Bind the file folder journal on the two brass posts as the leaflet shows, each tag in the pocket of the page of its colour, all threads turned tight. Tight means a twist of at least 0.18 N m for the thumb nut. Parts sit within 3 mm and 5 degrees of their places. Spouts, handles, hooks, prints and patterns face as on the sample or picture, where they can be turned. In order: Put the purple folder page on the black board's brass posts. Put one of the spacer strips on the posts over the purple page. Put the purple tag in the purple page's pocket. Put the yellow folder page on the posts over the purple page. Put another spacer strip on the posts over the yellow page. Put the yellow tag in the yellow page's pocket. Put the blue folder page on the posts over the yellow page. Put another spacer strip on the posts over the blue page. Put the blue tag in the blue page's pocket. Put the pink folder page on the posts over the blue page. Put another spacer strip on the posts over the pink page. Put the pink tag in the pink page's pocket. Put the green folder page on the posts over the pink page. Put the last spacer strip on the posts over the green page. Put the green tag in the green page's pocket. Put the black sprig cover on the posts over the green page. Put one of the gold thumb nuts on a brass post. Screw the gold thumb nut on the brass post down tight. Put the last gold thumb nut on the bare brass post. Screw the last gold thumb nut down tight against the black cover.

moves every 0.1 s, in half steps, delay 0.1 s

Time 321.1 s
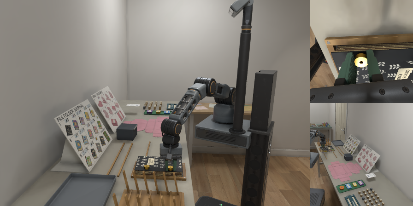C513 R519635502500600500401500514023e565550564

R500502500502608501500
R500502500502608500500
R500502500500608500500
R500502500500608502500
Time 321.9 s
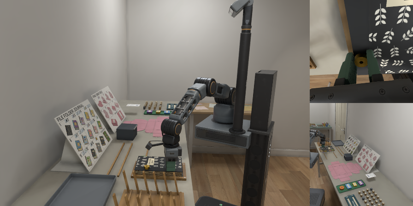C513 R519636502500600500511500599023e565550563

R500502500500558500500
R500502500500554500500
R500502500500552500500
R500502500500552500500
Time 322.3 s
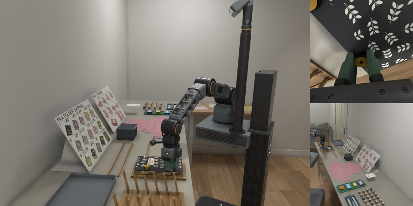C513 R519636502500600499552500586023e565550563

R500502500502554500500
R500502500502554500500
R500502500500552500500
R500502500500552500500
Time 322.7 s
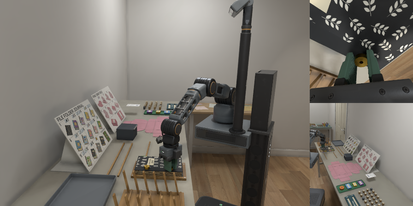C513 R519636502500600500581500559023e565550563

R500502500500552500500
R500502500500554500500
R500502500500554500500
R500502500500554502500
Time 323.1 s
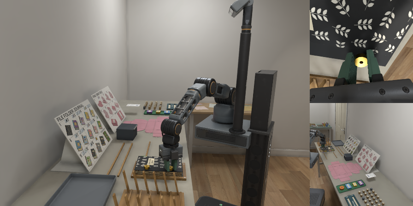C513 R519636502500600499597500524023e565550563

R500502500502554501500
R500502500500554500500
R500502500500552500500
R500502500500540500500
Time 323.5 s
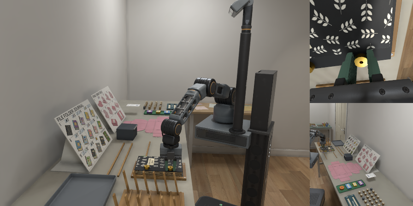C513 R519636502500600500599500485023e565550563

R500502500500526500500
R500500500500494500500
hold
hold
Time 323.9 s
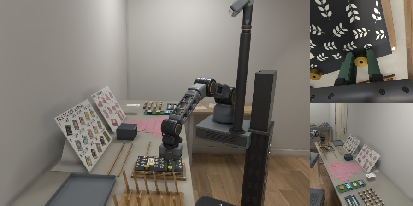C513 R519636502500600500597500476023e565550563

hold
hold
R500500500500498500513
hold
hold
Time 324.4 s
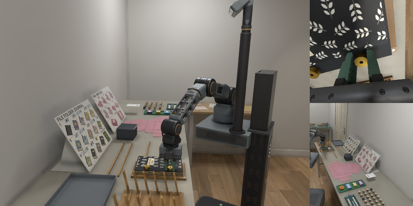C513 R519636502500600500597500477023e565550563

hold
hold
hold
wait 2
R500482500500500500514
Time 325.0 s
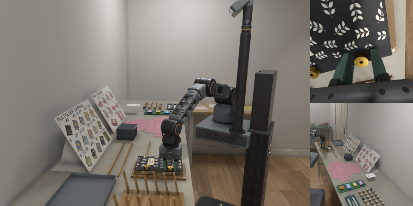C513 R519636502500600500597500478036e565550563

R500462502
R500438510
R501422520
R501410529
